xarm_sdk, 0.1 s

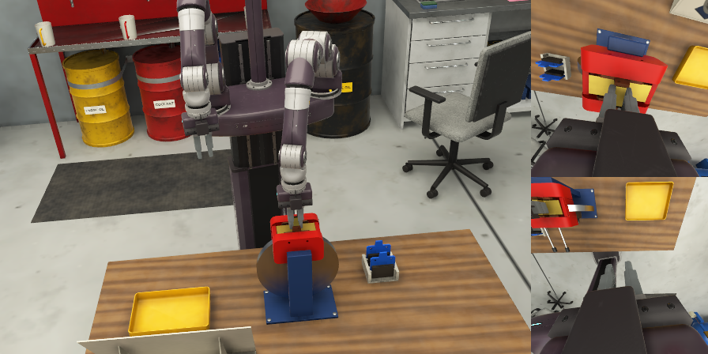R 331 -249 505, 0 0 -100, 0 -100 0, 21. L 472 -27 304, 1 0 -100, -16 -99 0, 16. Base. Camera 1743 -353 1311, -83 16 -54, 23 97 -6
right.set_servo_cartesian([331.2, -248.9, 505.5, -179.8, 0.2, 0.0])
right.set_gripper_position(187)
left.set_servo_cartesian([472.4, -27.3, 303.9, -179.9, -0.4, -9.3])
left.set_gripper_position(141)
base.move(0.0, 0.0, 0.0)

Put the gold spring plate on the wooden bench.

right.set_servo_cartesian([332.4, -248.6, 503.5, -179.8, 0.3, 1.2])
left.set_servo_cartesian([471.8, -26.8, 336.0, -179.9, -0.4, -9.3])
left.set_gripper_position(4)
base.move(-0.1, 0.0, 0.0)
